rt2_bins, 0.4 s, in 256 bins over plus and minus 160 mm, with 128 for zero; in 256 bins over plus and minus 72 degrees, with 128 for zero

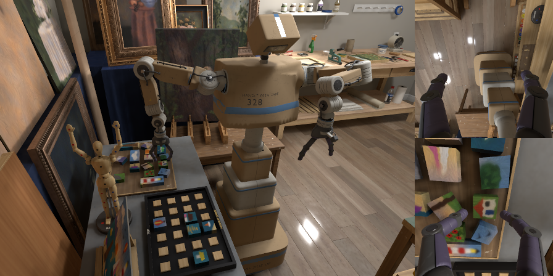R -45 -517 806, 0 -1 -100, 5 100 -1, 57, tips 0 -37 146, 0 37 147. L 395 104 1023, 0 0 -100, 0 -100 0, 126, tips 0 75 146, 0 -74 147. Base. Camera 1184 -592 1648, -83 23 -50, 25 97 2

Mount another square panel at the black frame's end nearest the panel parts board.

0 129 129 127 128 128 128 139 128 128 128 128 128 128 128 128 128 128 128 128 0 128 128 128 128 128 128 128 128 128
